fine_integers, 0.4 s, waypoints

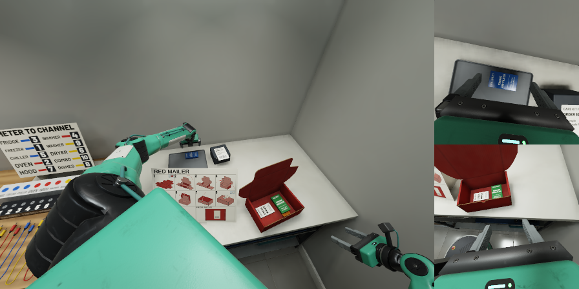R 594 -183 183, 31 63 -71, 89 -45 0, 70. L 614 720 109, 24 31 -92, 79 -62 0, 110. Base. Head 40 42. Camera 119 56 861, 56 48 -68, 65 -76 0
59418,-18328,18344,-21968,-13564,-9042,7015,61399,71958,10859,-26203,-12699,-5365,11000,0,0,0,7029,7414

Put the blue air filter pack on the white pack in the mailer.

59396,-18330,18360,-21964,-13565,-9052,7015,60798,71704,1723,-26235,-12580,-5480,11000,0,7,3,7025,7415
